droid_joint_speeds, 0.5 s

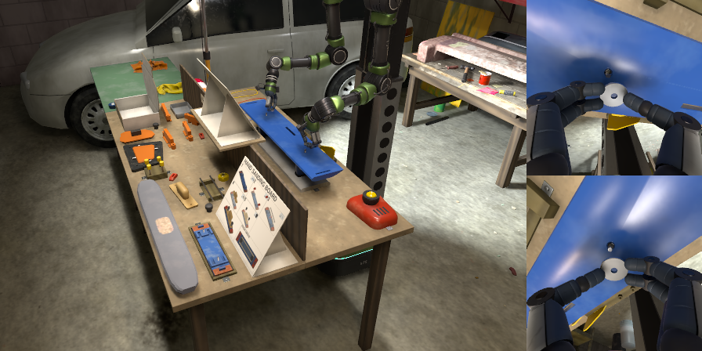R joints 8 -17 109 38 -72 117, 401 -194 147, 2 5 -100, -64 -76 -5, 24, tips 0 -20 129, 12 21 130, -12 21 130. L joints 17 -11 103 46 -95 86, 401 217 145, 5 -10 -99, 17 -98 11, 23, tips 0 20 128, 12 -20 130, -12 -21 130. Torso joints 837. Base. Camera 1306 1803 1154, -33 -77 -54, -92 40 -1

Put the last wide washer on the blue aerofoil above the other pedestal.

[0.05, 0.11, -0.14, 0.02, -0.01, -0.06, 0.93, 0.000, 0.000, 0.000, 0.000, 0.000, 0.000, 0.000, 0.000, 0.000, 0.04, 0.13, -0.17, 0.03, -0.02, -0.04, 0.93, 0.000, 0.000, 0.000, 0.000, 0.000, 0.000, 0.000, 0.000, 0.000, 0.000, 0.000, 0.000, 0.000]
